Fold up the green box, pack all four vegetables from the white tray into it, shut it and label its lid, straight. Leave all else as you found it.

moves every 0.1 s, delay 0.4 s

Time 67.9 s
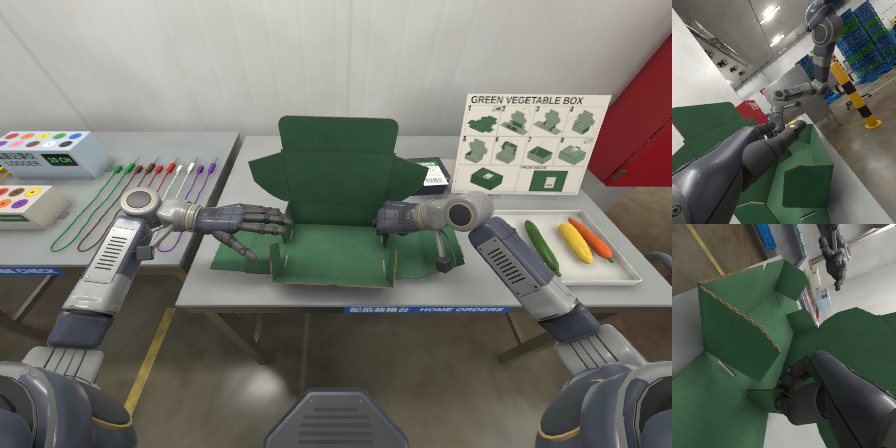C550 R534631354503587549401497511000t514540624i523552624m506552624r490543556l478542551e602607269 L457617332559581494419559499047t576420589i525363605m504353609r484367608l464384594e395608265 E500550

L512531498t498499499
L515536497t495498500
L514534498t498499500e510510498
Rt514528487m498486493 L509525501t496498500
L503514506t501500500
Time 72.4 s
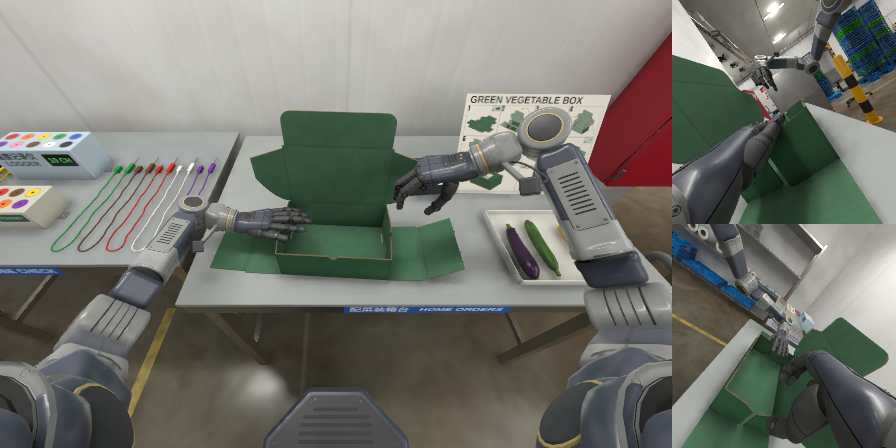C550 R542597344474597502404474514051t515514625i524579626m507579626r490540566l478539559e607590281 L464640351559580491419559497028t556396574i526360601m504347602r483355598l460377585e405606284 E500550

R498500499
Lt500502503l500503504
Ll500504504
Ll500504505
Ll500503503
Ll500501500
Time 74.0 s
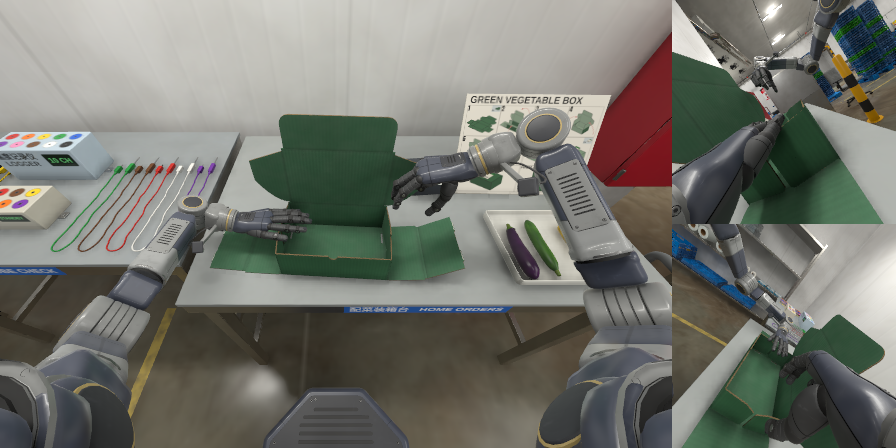C550 R542597344475597502404475514066t515506626i523589627m506585626r490538576l479537564e607591281 L464640351559580492419559498027t555396575i526360601m504347602r483355598l461377586e405607284 E500550

Rm500501500r501512498l500515495 Ll501499499
Rl500506497 Lt500503504l501500501
R506503499t500511501i500490501m500493500r500496499l501497501
R524512498500500501500t500517501i500488501m500487500r500489500l500493503e506506487 Ll501501502
R541520497501500502500t500514501i500486500m500487500r500489500l500494503e508509479 Lt502503504
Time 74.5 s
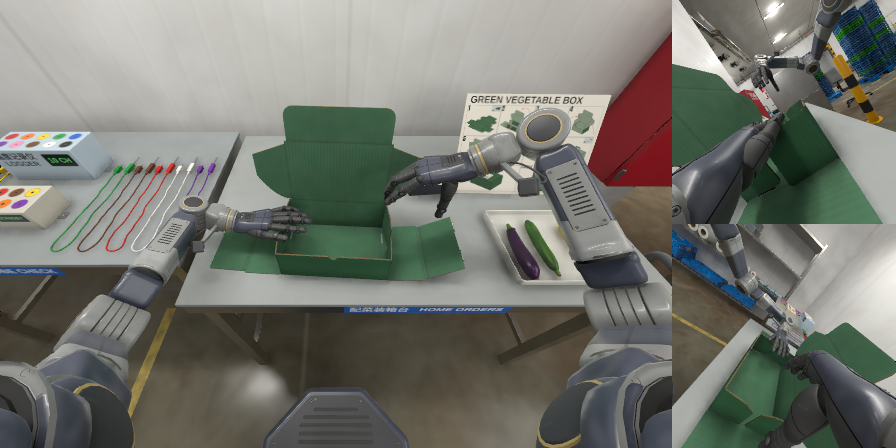C550 R542597344475597502404475514096t515488623i521606624m504606625r487602623l472597606e607591280 L464641351559580490419559496027t556396573i526360601m504347602r483355598l458378583e405607284 E500550

R547522496501500503500t500506500i500495500m500494500r500490500l500494503e507510478 Lt503503504l501501502
R547522496t500502500i500496500m500495500r500496500l500495502e505508481 Lt503503504l501501502
R547523496501500502500r500496500l500496502e504506485 Lt500502504l501501502
R547523497501500502500e504503488 Ll501501503
R546522497500500502500e504500492 Lt500503504
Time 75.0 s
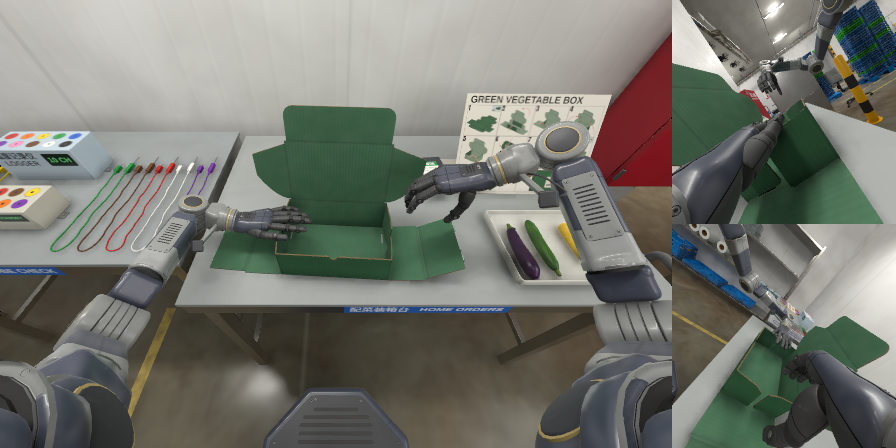C550 R554603343473596503405472514074t515503624i521591625m504593625r488595622l472596606e609593275 L464641351559580490419559496028t556396574i526360601m504347602r483355598l459377583e405607284 E500550

R545522497500500501500e503498496 Lt500503504
R544524497501500501500e503496498 Lt500503504
R537527497501500501500 Lt500502503
R523530498 Lt500502503l500502503
R509533499
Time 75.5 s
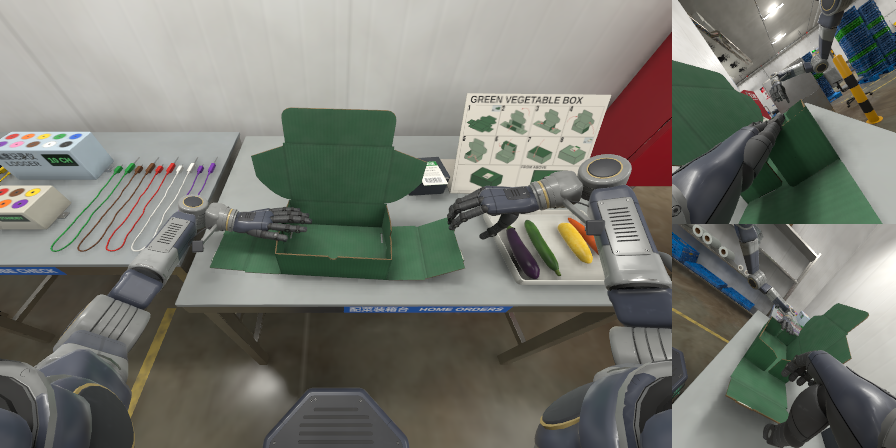C550 R580616341468595504407467514070t515504624i521589625m504590625r488590622l472592608e611596267 L464640351559580491419559497028t555396575i526360601m504347602r483355598l461376584e405606284 E500550

R501533500 Lt500502503l499503504
R492525501 Lt500501502l499505505
R475500502e497508496 Ll498505505
R459478502500500500500e498507493 Li501497496
R453469502e497506496 Lt502502502l498501501
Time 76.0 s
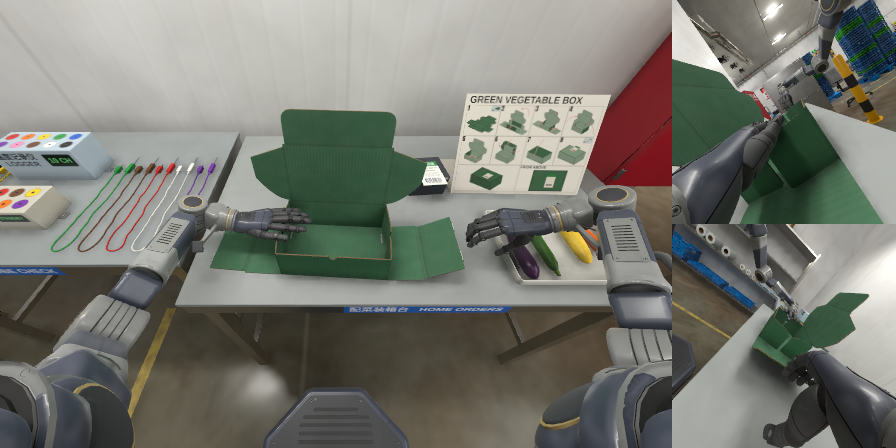C550 R594632339466594505407466514070t515504624i521589625m504590625r488590622l472591608e610597267 L464640351559580491419559497028t553396576i526360601m504347602r483355598l462376584e404607284 E500550

R453470502e496505501 Lt502502501
R457473502e496503504 Lt502502501i500497496l499500500
R460477502e496501507 Lt501502502
R461481502e496501508 Lt503502502
R462486502 Lt504502502l499502502
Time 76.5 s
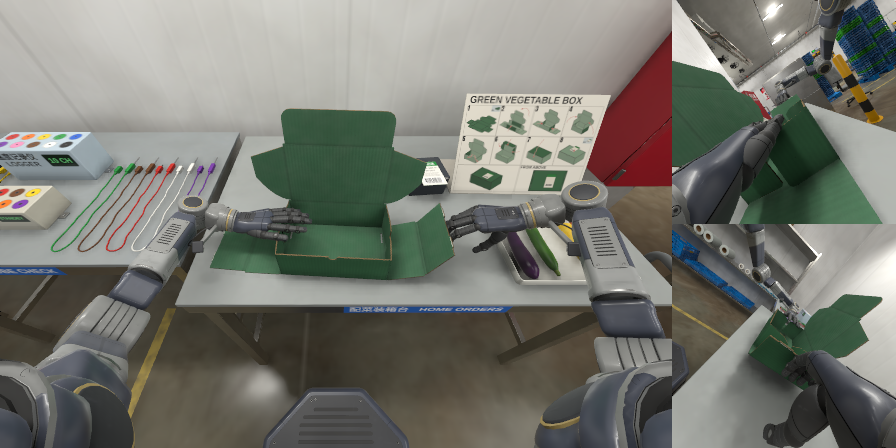C550 R577627341466594505407466514070t515504624i521589625m504589625r488590622l472591608e608601265 L464640351559580491419559497028t554396575i527360601m504347602r483355598l460378586e404607284 E500550

R462491502
R463494502 Lt502502502
R464498502i500502500 Lt503503502
R464503502e493502509
R465507502 Lt501502503l499502503
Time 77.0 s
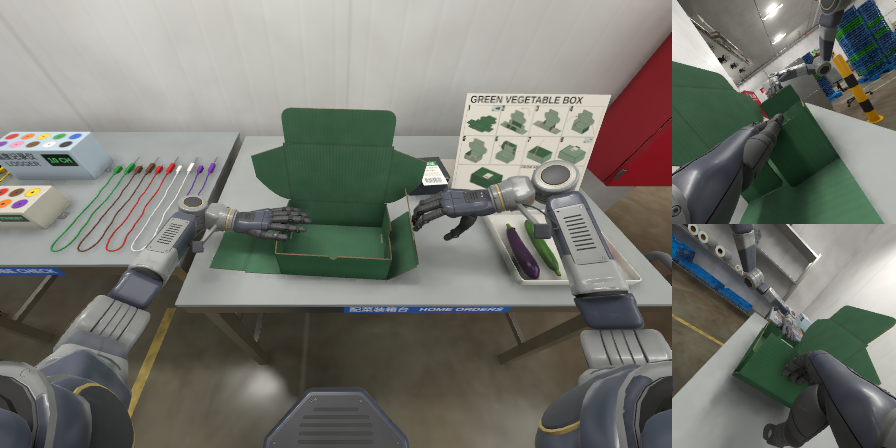C550 R555616342466594505407466514069t515504624i521588625m504589625r488590622l472591608e606602268 L464640351559580491419559497027t555396574i526360601m504347602r483355598l460377584e405607284 E500550

R468510502 Lt503503502
R471514501
R477517501 Lt503502502l499502503
R486517501m500501501 Ll499503503
R493514500 Lt502502502
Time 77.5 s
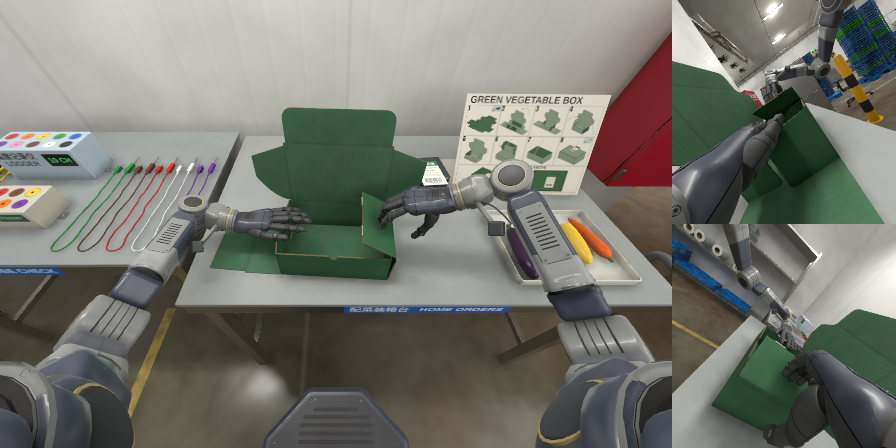C550 R538617344466594505407466513070t515504624i521590625m504589625r488590622l472591608e602604273 L464640351559580491419559497028t554396574i526359601m504347602r483355598l460376584e405607284 E500550

R498508500 Lt499501502l499504504
Lt498500501l499504504
Ll498503502
Lt499500501
Lt499500501l498502501
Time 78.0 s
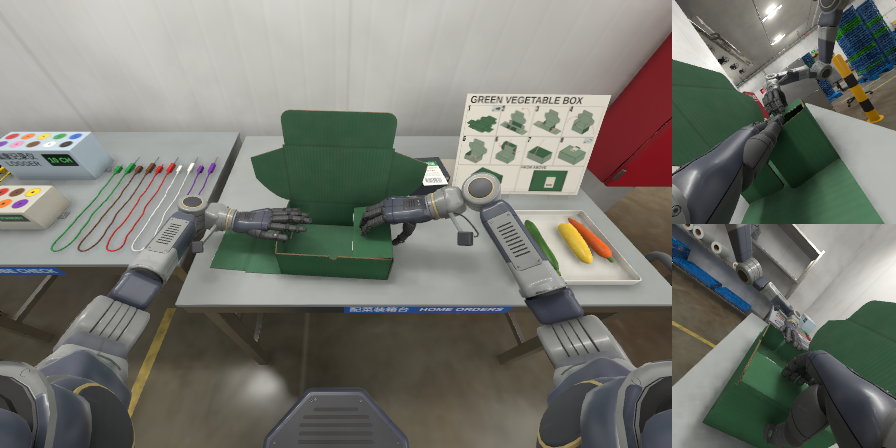C550 R527625344466594505407465513070t515504624i521590625m504590625r488590622l472591608e597608274 L464640351559580492419559498028t553396575i526359601m504347602r483355598l460376585e405607284 E500550

R498501500499500497500t500506500i500494500r500495500l500495501 Lt499500501l498502501
R495505500499499493500 Ll497502501
R494507500499498490500t500506500i500499500r500495500l500495500e503488512 Ll497502500
R496508499498498488500t500501500i500499500r500496500e504486513 Lt500501501l497501499
R498508499498498488500t501508500i500497500m500498499e503487513 Ll497500498
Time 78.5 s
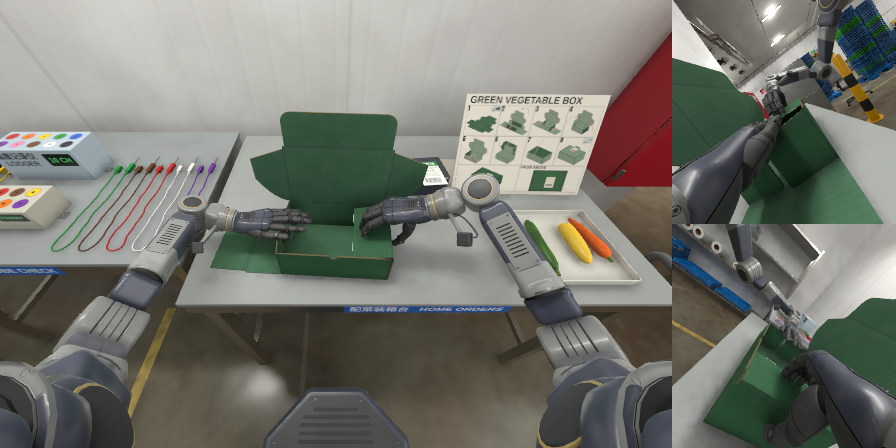C550 R528625345466594505407466514070t515505624i521589625m504590625r488590622l472591609e597609274 L464640351559580493419559499027t550395575i526359601m504347602r483355598l461378586e405607284 E500550

R499508499499498489500i500495500r500499500 Ll497499497
R500507499499499489500t501508500i500495500m500498500r500499500l500499500 Lt500500501l497499496
R500507499499498488500t500507500i500495500m500497500l500497500 Ll497499496
R501506499499498490500i500495500 Ll497499497
R502506499t500506500m500497500r500499500l500497500 Lt501502501l497499496
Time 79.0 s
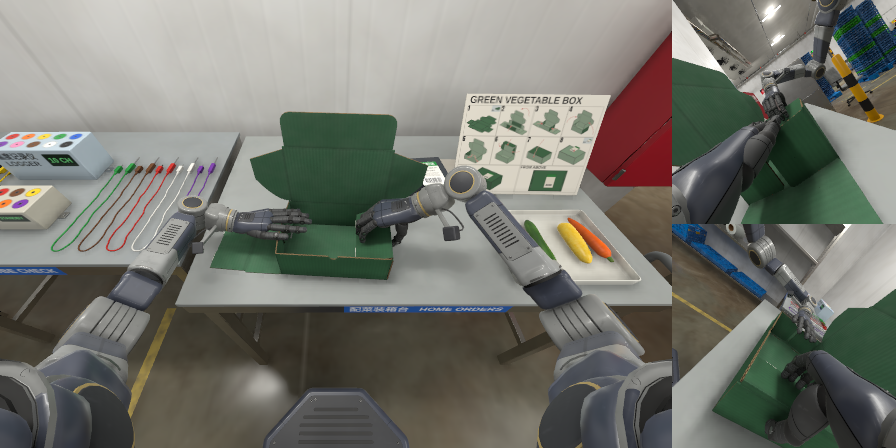C550 R527629344485599502402485511061t515510624i521585625m504588625r488582622l472585609e598603280 L464640351559580493419559499026t549394574i526359601m504347602r483355598l460377585e405607283 E500550

R502505499t500506499i501496500m500497500l500498500 Lt501502501l498499496
R503504499i501496500m500497500l500497500 Lt502502502l498499496
R503503499t500505499i501495500m500497500r500499500 Lt500501503l498499496
R503503500t500505500i500494500m500497500l500497500 Ll498499496
R503503500i500494500 Lt498501503l499499496
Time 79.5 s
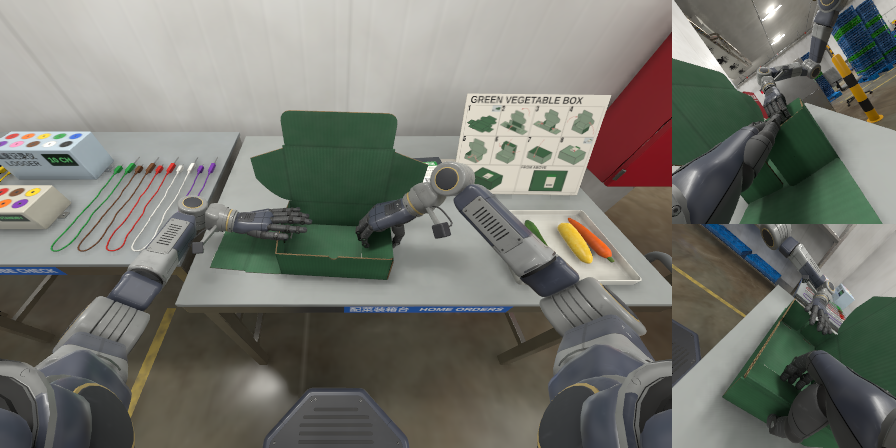C550 R528632344500600500400500509051t515517624i520580625m504585625r488582622l472581609e598598285 L464640351559580492419559498026t550394573i526359601m504347602r483355598l459374581e405607283 E500550

R503503499t500504500i500494500m500498500r500499500l500498500 Lt499502503l499500497
R504503499t500504500i500494499m500497500l500497500 Lt500502503l500500498
R504503500i500494499m500497500r500499500 Ll500500498
R504503500t500503500i500496500l501497500 Ll500500498
R504503500500500502500t500503500i500496500m500498500r500499500l501497500 Ll499500498
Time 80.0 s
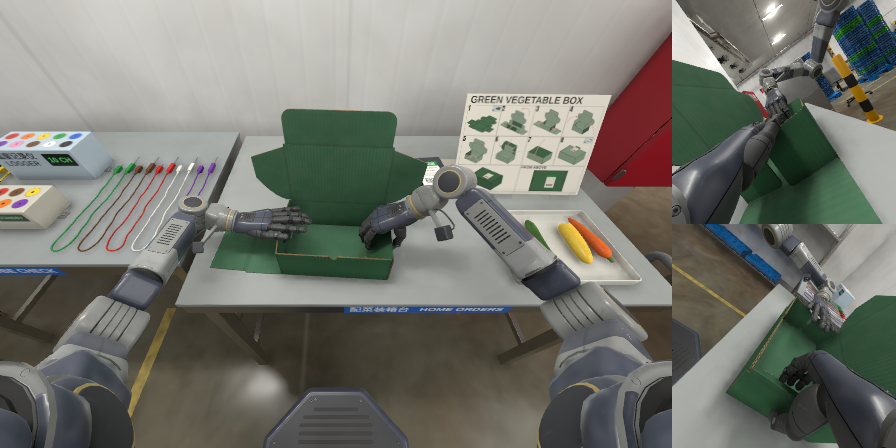C550 R530633344500600500400500509041t515522624i521576625m504580625r488581622l472577609e598599283 L464640351559580492419559498026t551394573i526359600m504347602r483355598l458372578e405607283 E500550

R505505501500500505500i500495500m500498500 Lt499502503l499500498
R507509503501500507500t500503499i500494499m500498500l500498500 Ll499501499
R506508503501500505500r500499500 Ll499501499
R504505502t500502499 Lt500502504l500501499
Rt500502500i499493499m500498500r500498500 Ll500500499
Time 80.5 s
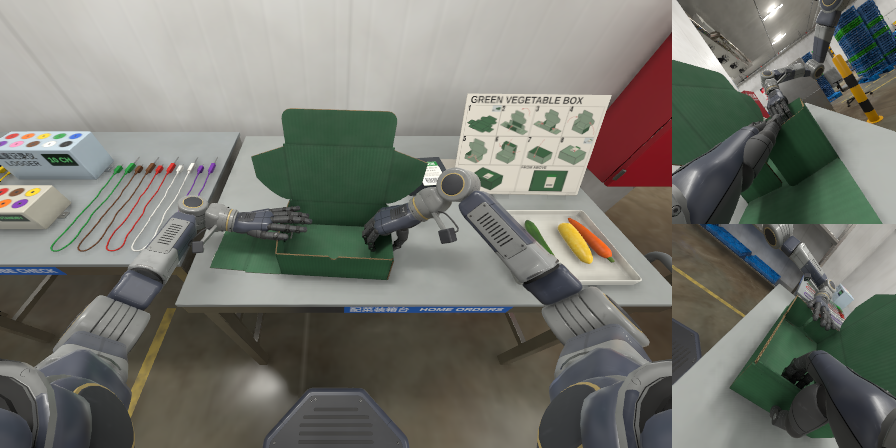C550 R532635344497600500400497509034t515527624i521575626m504577625r488579622l473573609e599600282 L464640351559580491419559497027t552395574i526359600m504347602r483355598l459372578e405607283 E500550

R500500500500500500500t500503500 L500500500500500500500l500500498
Rt500504499i499492499r500498500 Lt500502503l499500498
Rt500506499i500491499m500496500r500498499l500498500 Ll499500497
Rt501507498i500490499m500496499r500498499 Ll499499497
Rt501508498m500496499r500498500l500498500 Lt499500501l500499496
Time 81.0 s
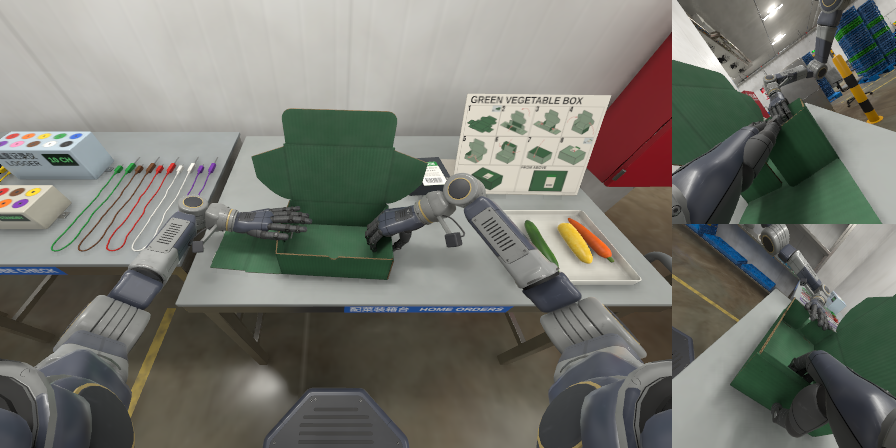C550 R532636344491600501401491509030t516530623i521574625m504576625r488578622l473572609e599603279 L464640351559580491419559497027t551395575i526359600m504347602r483355598l459372579e405607284 E500550

Rt501510497i499489498m500496499l500498500 Lt499500500l500499496
Rt501511497i499489498r500499500 Ll500499496
R502502500t501512496i499488497m500496499r500498500 L501504499l500499496
R504504501500501501500t501513496i499488497m500496499l500499500 L501508498499500501500t500499500l500499495
R504506502t501513496i499487497m500495499r500498500l500498500 L501510497t501500500l499499495
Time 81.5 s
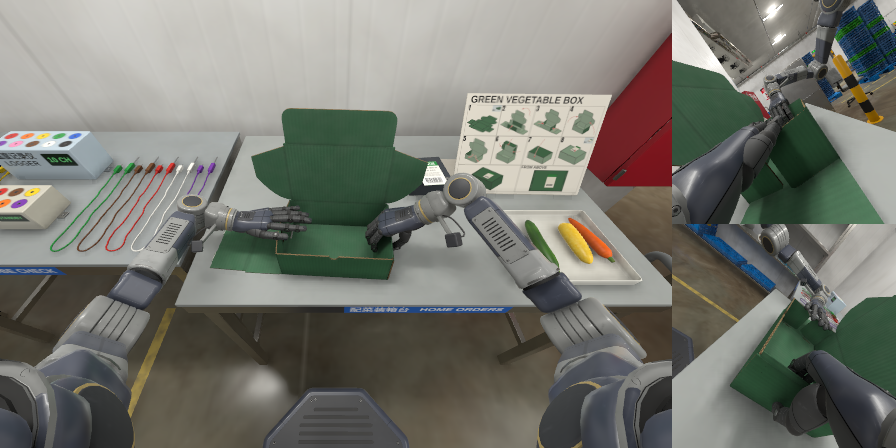C550 R532636344491600501401491509025t516532623i521571626m504573625r488575621l473569609e599604278 L464640351559580491419559497028t552396576i526359600m504347602r483355598l459373580e405607283 E500550

R503507502t501513496i500487497r500498500 L501509497499500501500t500500501l499499496
R502508502t501512496i500486497m500495499r500497500 Lt500502502l501505507
Rt501513496i499486497m500495499l500498500 Ll502507511
Rt501513495i499486496m500495499r500497500l500497500 Lt502503503l501505508
Rt501514495i499486496r500497499 L501506499t502503504l500502504
